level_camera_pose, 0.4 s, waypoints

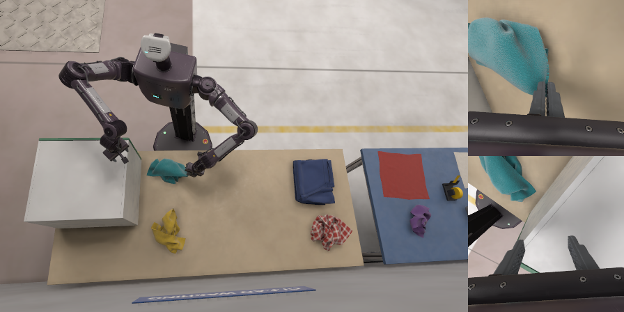R -432 1435 490, -5 100 6, -68 1 -73, 65. L -100 1775 497, -42 91 -2, 90 40 -19, 2. Base. Camera 2686, 10 94 33, 99 -10 0
R392859373495600506432501427065 L475944374458591498590540481002 B500500500

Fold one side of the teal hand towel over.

R394859372494600506432500427065 L476944374458591498589541481000 B488571560
